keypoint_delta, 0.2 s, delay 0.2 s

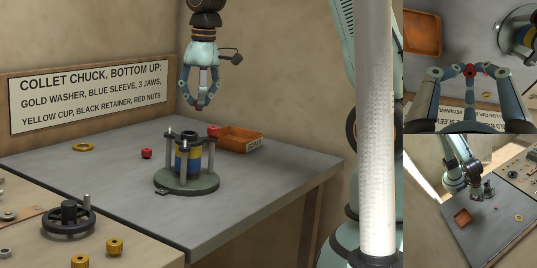R 13 286 1227, 0 100 -1, -81 -1 -59, 19, tips 0 -18 146, 15 9 146, -15 9 146. Base. Camera 434, 2 29 96, 100 -6 0

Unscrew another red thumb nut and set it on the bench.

R501590506492499476506500528t500510496i486492493m512491493
